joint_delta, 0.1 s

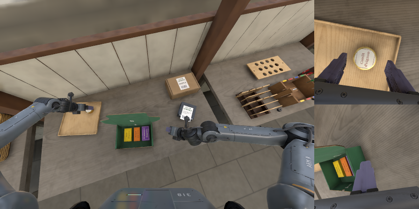R joints 61 53 -108 130 -24 -37 -35, 312 -72 140, 27 49 -83, -11 -84 -54, 0. L joints 64 69 -98 74 -40 -3 -82, 484 555 69, 26 1 -96, 4 -100 0, 81. Torso joints 775. Base. Head 0 69. Camera 216 0 842, 36 0 -93, 0 -100 0

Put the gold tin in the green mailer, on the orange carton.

R500501500500500500500500 L482482497472520508496496 B500500500
